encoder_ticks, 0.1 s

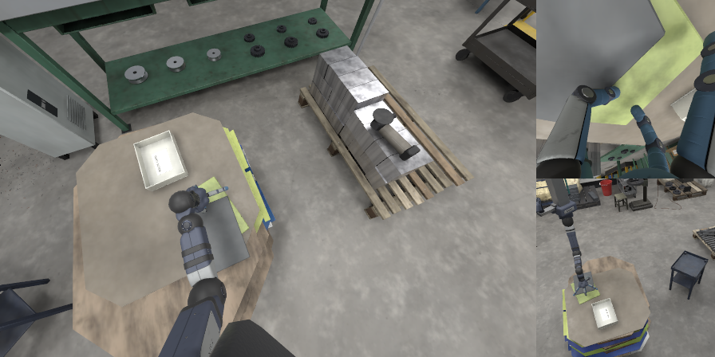R joints -57 13 87 -4 -80 2, 247 388 520, 17 28 -94, 50 80 33, 29, tips 0 -22 147, 114 0 129, 0 23 147, -115 0 129. Torso joints 142. Base. Camera 246 32 1285, 30 21 -93, 57 -82 0
1403,2194,3035,2007,1133,2072,29,0,-22,147,114,0,129,0,23,147,-115,0,129,142,0,0,2048

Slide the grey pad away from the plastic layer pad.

1402,2194,3073,2007,1101,2073,32,0,-26,148,114,0,129,0,23,147,-115,0,129,142,0,0,2048
